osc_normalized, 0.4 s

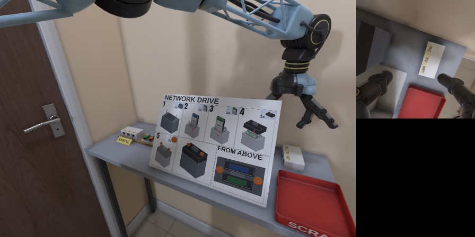R 843 -532 162, 12 2 -99, 11 -99 -1, 84, tips 0 -55 176, 30 123 159, 0 52 178, -30 125 157. Camera 230 -401 412, 85 37 -37, 37 -93 -8

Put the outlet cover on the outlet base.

[0.059, -0.262, -0.510, -0.077, -0.105, -0.271, -0.11, 0.000, 0.000, 0.000, 0.000, 0.003, -0.007, 0.000, 0.000, 0.000, 0.000, 0.000, 0.000]
